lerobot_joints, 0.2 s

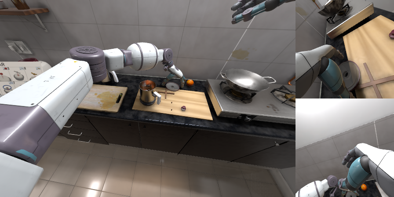R joints 147 76 -96 124 77 -40 91, 681 -209 503, 31 76 -57, 95 -25 19, 51, tips 21 22 153, 34 94 155, 9 94 154. L joints 112 16 -98 62 111 -53 -42, 867 -79 39, 1 10 -100, -18 98 9, 119, tips 21 20 148, 30 -136 151, 6 -136 152. Torso joints 442. Base. Head 10 47. Camera 213 14 547, 67 12 -73, 17 -99 0
{"right_j1.pos": 146.8, "right_j2.pos": 75.7, "right_j3.pos": -96.0, "right_j4.pos": 124.0, "right_j5.pos": 77.4, "right_j6.pos": -40.5, "right_j7.pos": 91.2, "right_grip.pos": 43, "right_thumb_x.pos": 21.0, "right_thumb_y.pos": 22.0, "right_thumb_z.pos": 153.3, "right_index_x.pos": 33.7, "right_index_y.pos": 93.8, "right_index_z.pos": 154.7, "right_middle_x.pos": 9.0, "right_middle_y.pos": 93.9, "right_middle_z.pos": 154.2, "left_j1.pos": 112.3, "left_j2.pos": 15.5, "left_j3.pos": -98.5, "left_j4.pos": 61.5, "left_j5.pos": 110.6, "left_j6.pos": -53.3, "left_j7.pos": -42.0, "left_grip.pos": 100, "left_thumb_x.pos": 21.4, "left_thumb_y.pos": 19.6, "left_thumb_z.pos": 148.2, "left_index_x.pos": 29.9, "left_index_y.pos": -136.2, "left_index_z.pos": 150.6, "left_middle_x.pos": 5.7, "left_middle_y.pos": -136.4, "left_middle_z.pos": 151.5, "t1.pos": 442.4, "forward.pos": 0.0, "left.pos": 0.0, "turn_left.pos": 0.0, "pan.pos": 9.9, "tilt.pos": 46.9}

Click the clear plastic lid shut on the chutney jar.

{"right_j1.pos": 146.8, "right_j2.pos": 75.7, "right_j3.pos": -96.0, "right_j4.pos": 124.0, "right_j5.pos": 77.4, "right_j6.pos": -40.5, "right_j7.pos": 91.2, "right_grip.pos": 43, "right_thumb_x.pos": 21.1, "right_thumb_y.pos": 22.0, "right_thumb_z.pos": 152.6, "right_index_x.pos": 33.6, "right_index_y.pos": 93.8, "right_index_z.pos": 154.6, "right_middle_x.pos": 9.0, "right_middle_y.pos": 94.0, "right_middle_z.pos": 154.2, "left_j1.pos": 111.5, "left_j2.pos": 15.4, "left_j3.pos": -98.3, "left_j4.pos": 61.2, "left_j5.pos": 110.1, "left_j6.pos": -52.8, "left_j7.pos": -42.3, "left_grip.pos": 100, "left_thumb_x.pos": 21.4, "left_thumb_y.pos": 19.8, "left_thumb_z.pos": 148.1, "left_index_x.pos": 29.8, "left_index_y.pos": -136.1, "left_index_z.pos": 150.6, "left_middle_x.pos": 5.8, "left_middle_y.pos": -136.6, "left_middle_z.pos": 151.5, "t1.pos": 442.5, "forward.pos": -0.1, "left.pos": 0.0, "turn_left.pos": 0.0, "pan.pos": 9.9, "tilt.pos": 46.8}
